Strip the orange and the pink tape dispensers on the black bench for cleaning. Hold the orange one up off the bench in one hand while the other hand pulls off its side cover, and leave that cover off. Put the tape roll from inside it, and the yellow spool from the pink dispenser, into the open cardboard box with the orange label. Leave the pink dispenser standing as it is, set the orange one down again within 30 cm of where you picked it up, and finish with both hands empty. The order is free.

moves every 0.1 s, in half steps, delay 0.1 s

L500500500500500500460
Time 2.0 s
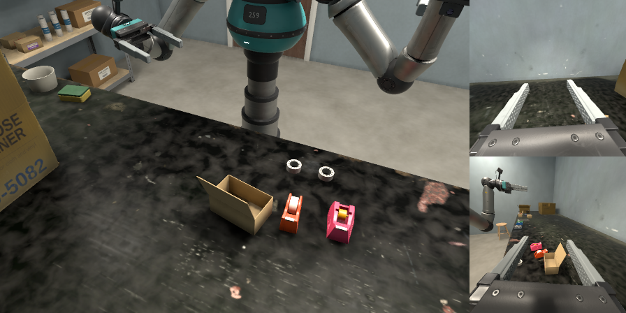C542 R458576419574507433432506427080e433611511 L576540365451506413413494548080e601601436

L498512501500504494460
L493530504501508484460
L488550507502512473460
L483566510502518465468
L480580511502520457500
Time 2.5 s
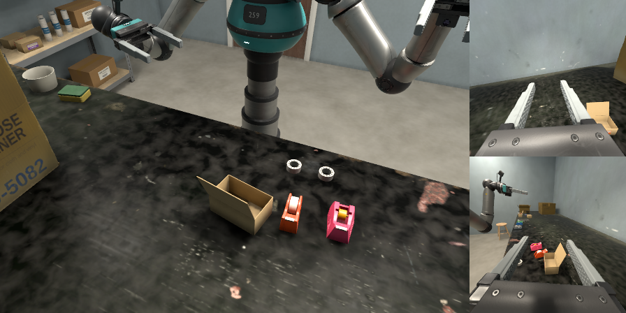C542 R458576419574507433432506427080e433611511 L574548366447514416416507554049e601603438

L480588511503522453500
L480590513504524451500
L480592513504524451500
L480592513504524451500
L482592513504524451500
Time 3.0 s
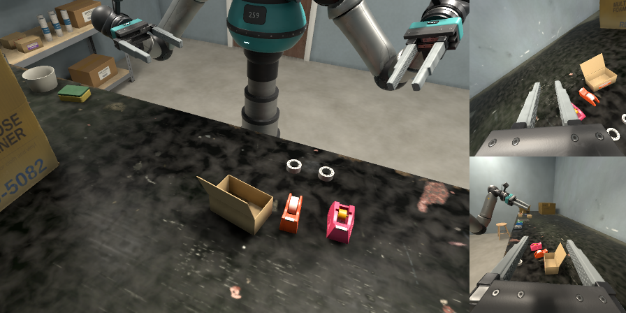C542 R458576419574507433432506427080e433611511 L568573369443542429440538571030e603605446

L484590512504524451500
L484590512504524451500
L484590512503524453500e510494515
L486590513501524452500e511492512
L486588513502524451500e517486507
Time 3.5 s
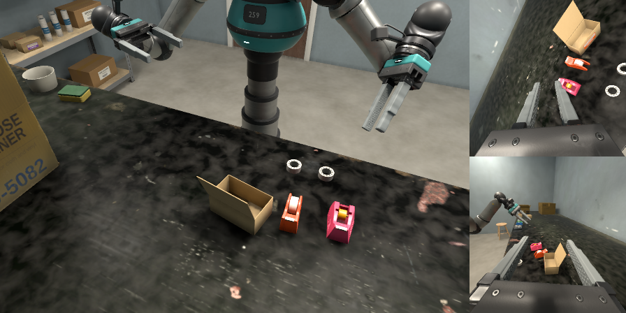C542 R458576419574507433432506427080e433611511 L563598372454568443480555581030e607604452

L488588511504522451500
L487588509503522453500
L486590506503522455500
L488586497502518463500
L488578484500510477500
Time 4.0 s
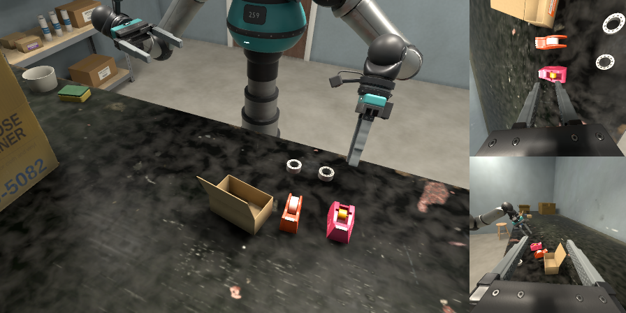C542 R458576419574507433432506427080e433611511 L559623374478585452523552582030e611599452

L489560480501504490500e485514487
L491542481501502498500
L494524486
L498512493
hold
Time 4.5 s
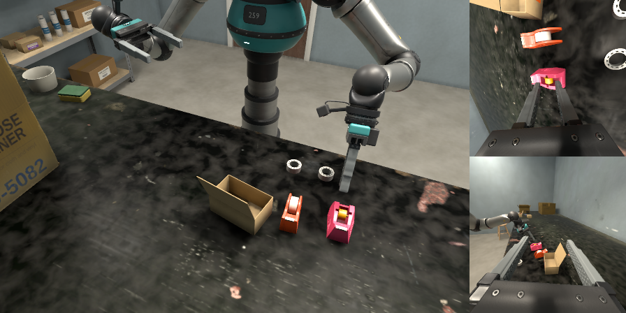C542 R458576419574507433432506427080e433611511 L557636369483587453530550581030e609600448

hold
L501502498
L503516488
L508530479
L507538477
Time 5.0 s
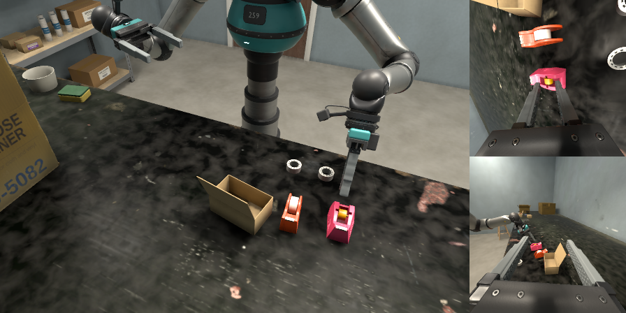C542 R458576419574507433432506427080e433611511 L558638368483587453529550581030e608601448

L502540478
L498536479
L495532482
L496526486
L496516491
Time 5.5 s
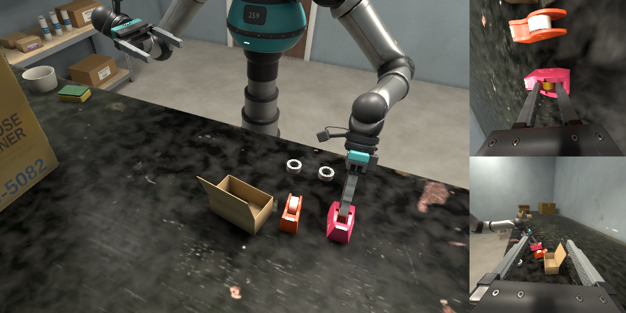C542 R458576419574507433432506427080e433611511 L558648362483587453529550582030e605603446

L499508496
hold
L500500500
hold
hold
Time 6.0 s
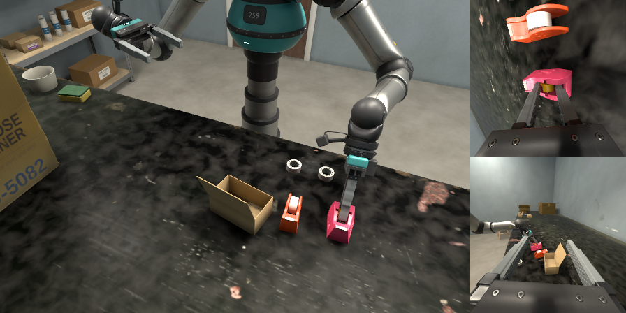C542 R458576419574507433432506427080e433611511 L558650361483587453530550581030e604604446

L500500500500502500470
hold
hold
hold
hold
hold
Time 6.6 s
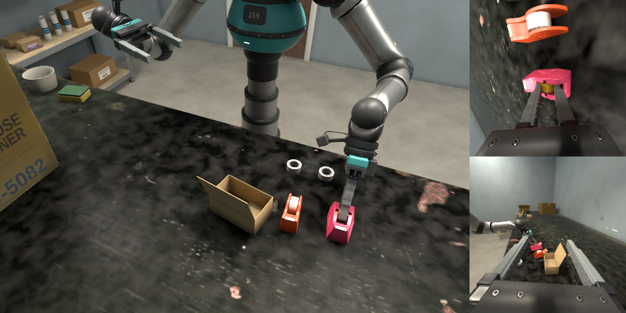C542 R458576419574507433432506427080e433611511 L557650361482587453530550581023e605604446

L500496500
L500480500
L498462499e502494494
L498448499500498500500
L487440502503494503500
L462436508510484509500
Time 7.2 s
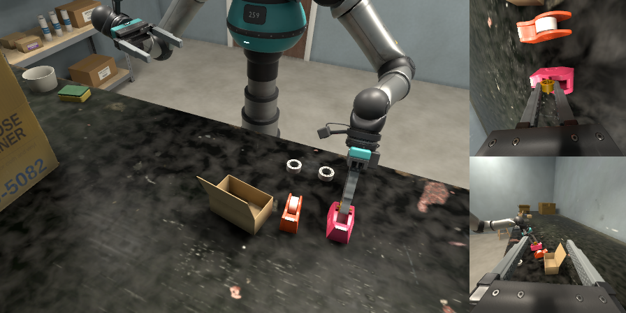C542 R458576419574507433432506427080e433611511 L557643361483587453530550581023e605602444

L438438513515472513500
L424440517518466516500
L418444518522464519500e447496432
L413454520523462521500e454480430
L411468520523460521500e456478437
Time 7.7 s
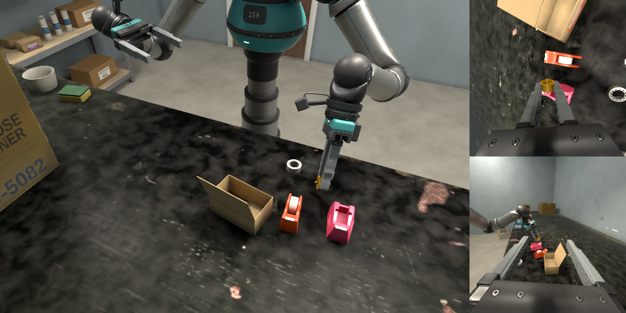C542 R458576419574507433432506427080e434611511 L541626365482590461501540592023e595602430

L406488521523460521500e453484449
L406508521523458521500e453490461
L408530521523458521500e454502478
L413542520521462521500e447520495
L420544516519466520500
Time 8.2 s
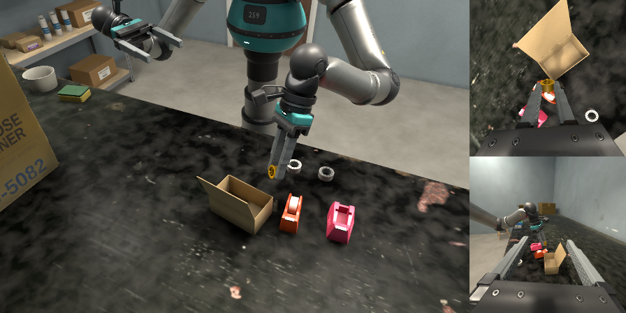C542 R458576419573507433432506427080e433611511 L515625370477594474460515590023e581599417

L433540514516470517500
L453528511509478511500
L471518508507488506500
L484510504503494503500
L494504500501496502500
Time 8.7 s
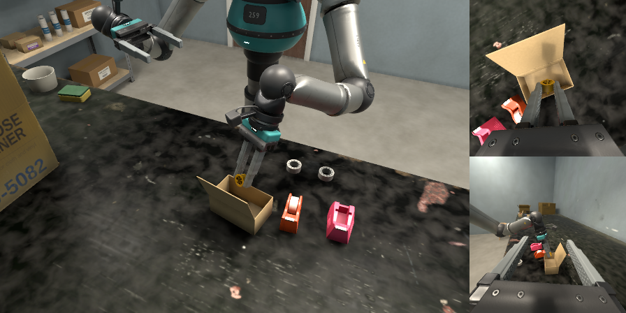C542 R458576419574507433432506427080e433611511 L500634374470593480439498579023e570605419

hold
hold
L494514500
L488528499
L483542495
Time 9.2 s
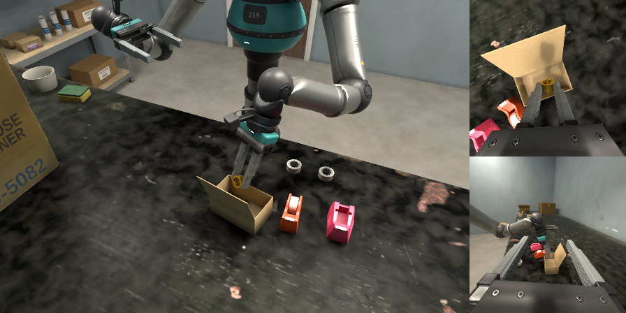C542 R458576419574507433432506427080e433611511 L498636374470593480437496578023e569606420

L482552491
L484550491
L486542492
L489532495
L493522496
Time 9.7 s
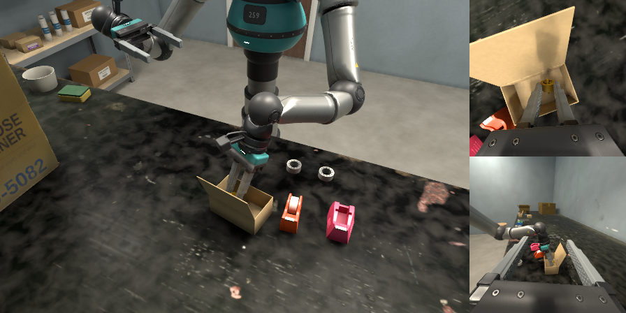C542 R458576419574507433432506427080e433611511 L494648372470593480437496578023e566608422

L497512497
hold
hold
hold
L502500501502500501510
L500500500502500501508
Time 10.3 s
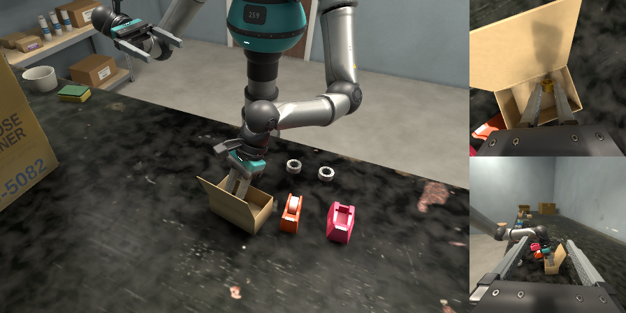C542 R458576419574507433432506427080e433611511 L493651371470593480437496578023e565608422

L500500500
hold
L503488503
L510470507e506500502
L518448509
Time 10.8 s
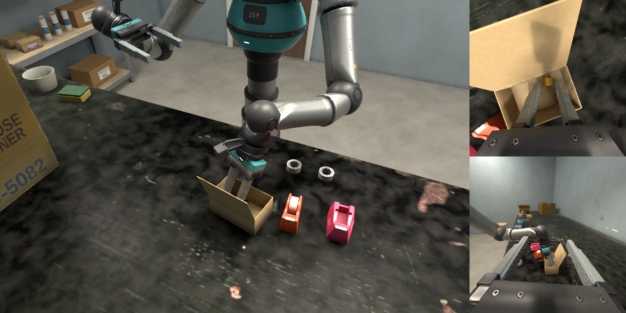C542 R458576419574507433432506427080e433611511 L493650372470593481437496578031e565608422

L523432515
L537432517498492499500
L559454519496480501500e557490504
L575476522496470501500e577492516
L583488522493466502500
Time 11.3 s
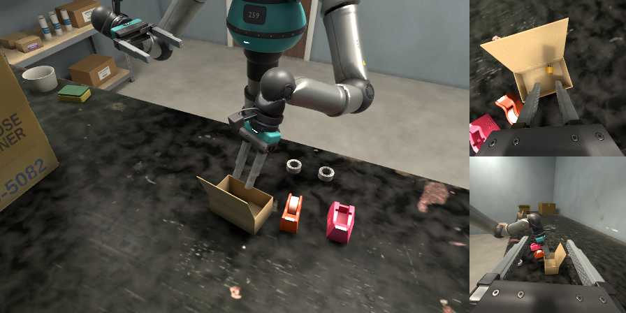C542 R458576419574507433432506427080e433611511 L502635376471593476432497573031e574606422

L583496522493464502500
L583498522494462500500
L584498520494462500500
L586500519493464502500
L574514511494468500500
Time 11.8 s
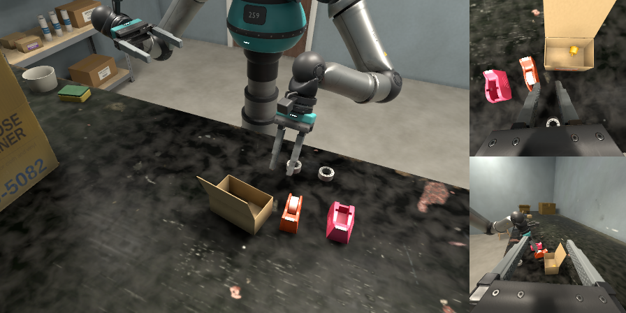C542 R458576419574507433432506427080e433611511 L525633382480590462411499546031e594605433

L551536496496474501500
L527548485498484499500
L509542482
L500528485
L496514493
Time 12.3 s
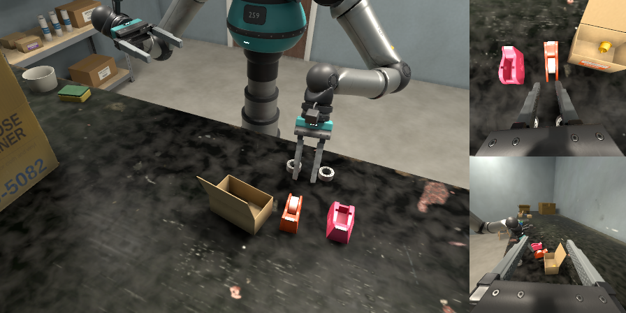C542 R458576419574507433432506427080e433611511 L538642381487589455404500527031e601605442

L499506498
hold
L500500500
hold
hold
L500500500499500502483
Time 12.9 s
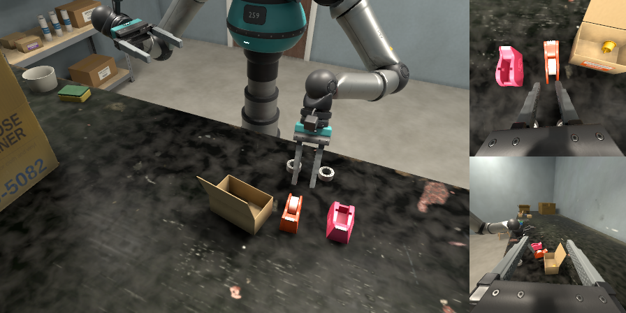C542 R458576419574507433432506427080e433611511 L537644380487589455404500528031e601605442

hold
hold
hold
L501508496500502500500
L501520490500508500500
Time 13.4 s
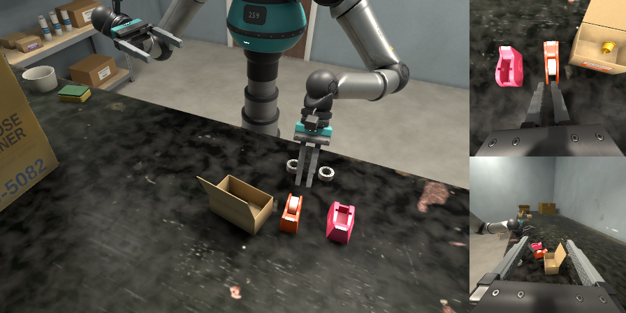C542 R458576419574507433432506427080e433611511 L537644380486588455404499528014e601605443

L498530487500508500500
L496534484
L494530484498502499500
L495524488
L498514493500500500500
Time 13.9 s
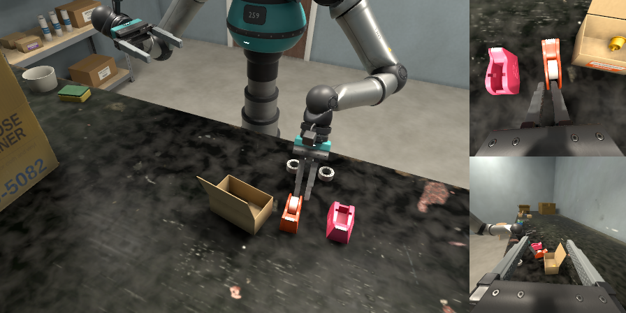C542 R458576419574507433432506427080e433611511 L536652376485588455405500532014e600606443

hold
hold
L500500500
hold
R500500500500500500478 L500500500500500500486
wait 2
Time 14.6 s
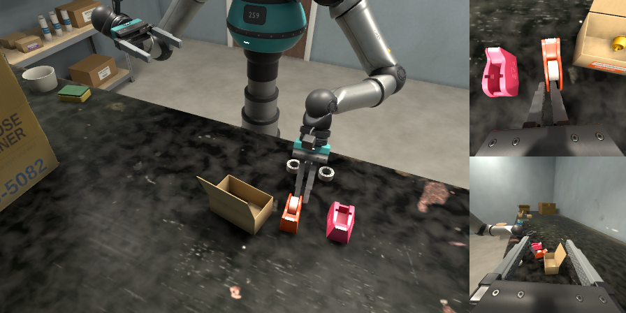C542 R458576419574507433432506427073e433611511 L536653375485588455405500532006e599607443

hold
hold
hold
L500490500
L500472500
L501448498
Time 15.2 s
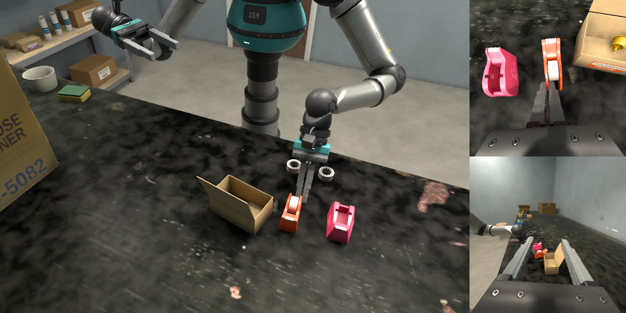C542 R458576419574507433432506427058e433611511 L536652375485588456405500532005e599606442

L500430500e499490481
R500502500498498506500 L491422504504502501500
R502508499496494513500 L474420509509506505500
R504512495493490525500 L456434516514510508500
R504516493488486534500 L436458525521514512500
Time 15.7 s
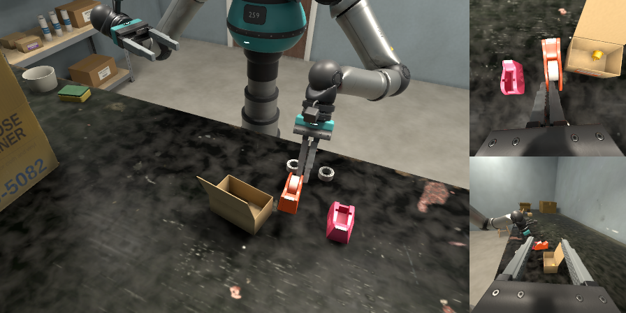C542 R458576419575509434434501425058e432610510 L534633376482589458406497534005e598603435

R502522492486482540500 L427474529525518516500e465492456
R504524493487480546500 L425480530524518517500e466490459
R505524491486480548500 L426482531525518516500
R502524492484480547500 L426482533527520516500e458496467
R500524492484480547500 L426482531527518516500e461490468
